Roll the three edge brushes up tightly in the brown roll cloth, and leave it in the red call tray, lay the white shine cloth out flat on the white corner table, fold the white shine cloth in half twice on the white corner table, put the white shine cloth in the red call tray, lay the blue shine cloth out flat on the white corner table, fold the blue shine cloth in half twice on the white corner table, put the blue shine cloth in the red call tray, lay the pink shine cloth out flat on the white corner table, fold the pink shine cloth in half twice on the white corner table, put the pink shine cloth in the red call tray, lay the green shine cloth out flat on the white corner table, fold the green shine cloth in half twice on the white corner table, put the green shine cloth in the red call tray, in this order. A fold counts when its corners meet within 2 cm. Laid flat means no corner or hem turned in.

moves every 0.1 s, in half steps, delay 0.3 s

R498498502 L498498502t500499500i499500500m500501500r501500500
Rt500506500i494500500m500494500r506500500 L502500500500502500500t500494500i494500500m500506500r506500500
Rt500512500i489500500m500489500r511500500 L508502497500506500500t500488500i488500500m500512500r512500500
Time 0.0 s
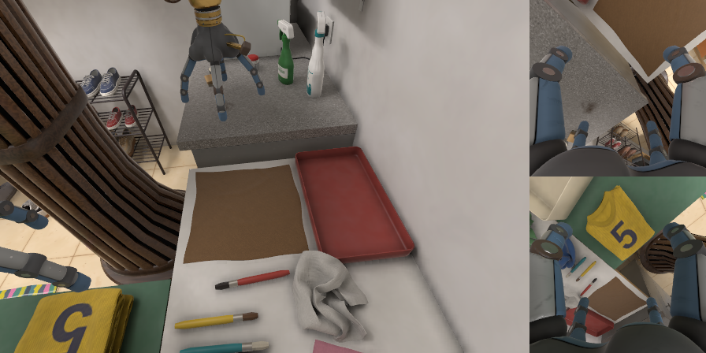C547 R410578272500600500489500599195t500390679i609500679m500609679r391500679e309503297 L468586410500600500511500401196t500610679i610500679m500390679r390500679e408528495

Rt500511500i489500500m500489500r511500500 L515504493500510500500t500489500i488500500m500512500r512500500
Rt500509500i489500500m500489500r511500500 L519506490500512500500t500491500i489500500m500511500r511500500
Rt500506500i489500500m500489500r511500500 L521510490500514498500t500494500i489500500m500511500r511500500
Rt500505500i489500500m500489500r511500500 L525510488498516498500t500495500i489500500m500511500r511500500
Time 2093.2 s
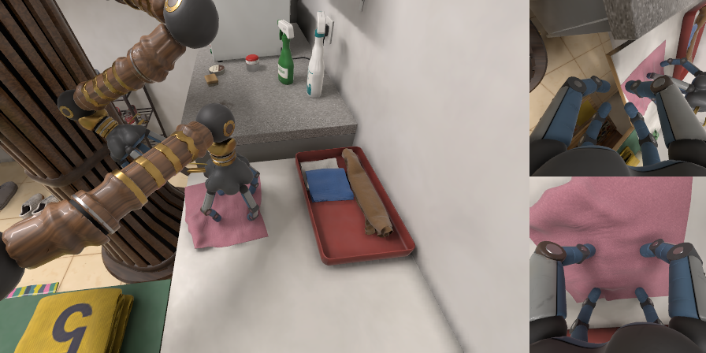C547 R473643355501600500573500569112t500434679i565500679m501566679r434501679e405569276 L416633382565575484569453555045t500532679i532500679m500468679r467500679e462533393

hold
hold
hold
hold
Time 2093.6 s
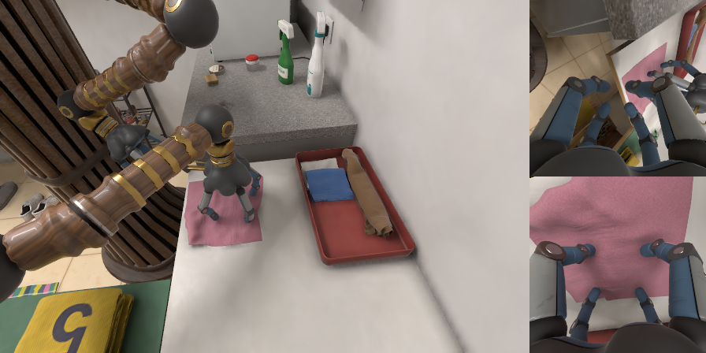C547 R473643354500600500578500562112t500434679i566500679m500566679r435500679e404571277 L416633382565575484569453555045t500532679i532500679m500468679r467500679e462533393

R492504501
R488504501
R482502501i501499500
R480502502r499500500
R478502502
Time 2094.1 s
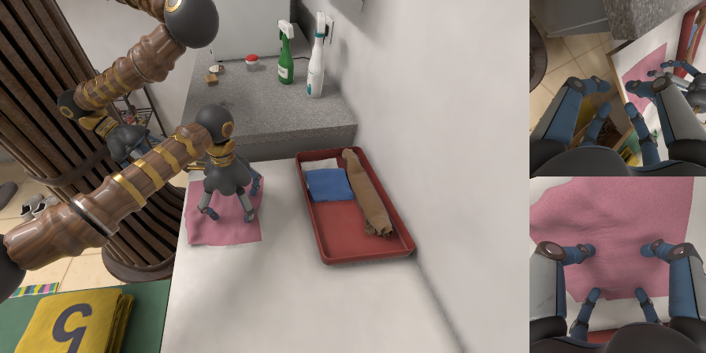C547 R472643354500600500578500562112t500434679i566501679m500566679r434500679e404571276 L416633382565575484569453555045t500532679i532500679m500468679r467500679e462533393

R476502502i501499500m500500501
R472502502r501500501
R472502500i500499500m501500501
R470502500
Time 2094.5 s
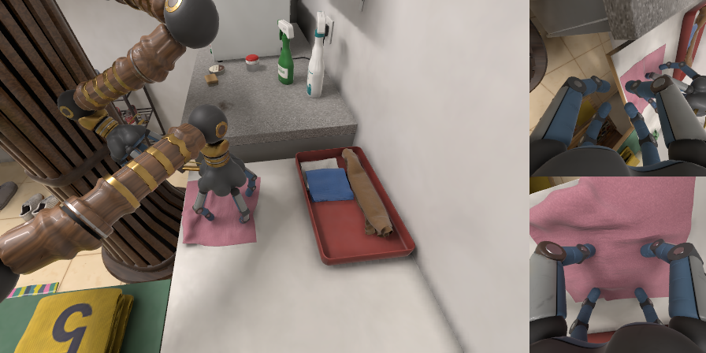C547 R469643354501600500578500562112t500434679i566501679m499566679r433500679e401572275 L416633382565575484569453555045t500532679i532500679m500468679r467500679e462533393

R470504500m501499500r501499500
R470504500r501499500e489498493
R470502500m501498500
R470502500
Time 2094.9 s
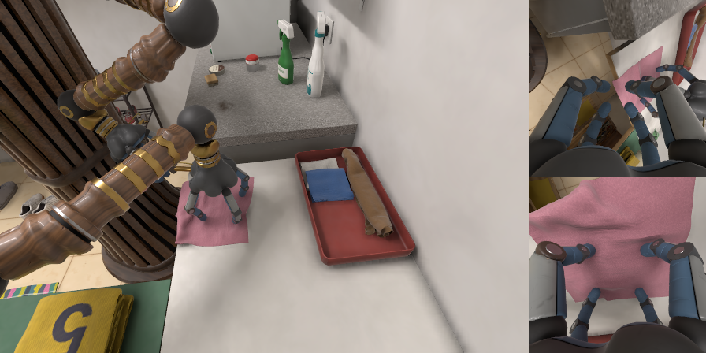C547 R463643354501600500578499562113t500434679i566500679m500567679r434501679e397573273 L416633382565575484569453555045t500532679i532500679m500468679r467500679e462533393

R472502500m501498499r501499500
R474502502
R476502502
R478502500m500501500
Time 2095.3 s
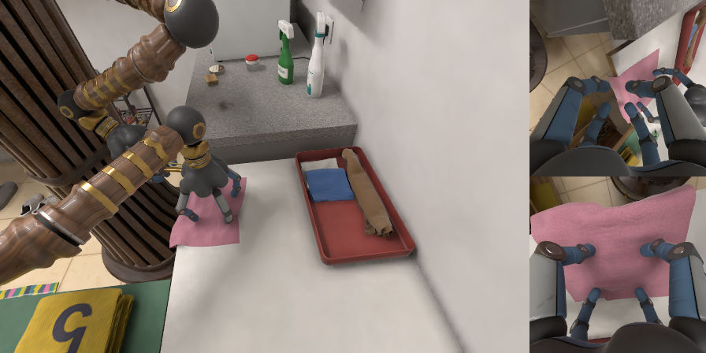C547 R457643354501600500578499562112t500434679i566500679m500566679r434500679e394573271 L416633382565575484569453555045t500532679i532500679m500468679r467500679e462533393

R482502501
R486502501
R488502501i500501500
hold
